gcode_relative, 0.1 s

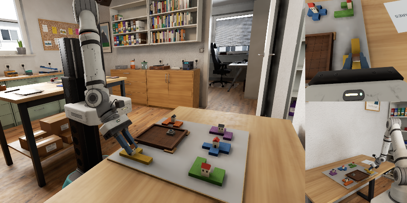R 562 -225 45, 65 7 -76, 11 -99 0, 21. Base. Camera 964 -606 368, -59 76 -27, 79 61 -4

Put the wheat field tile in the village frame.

G91 G1 X-0.3 Y0.5 Z6.9 A0.3 B0.2 C0.0 S0.5
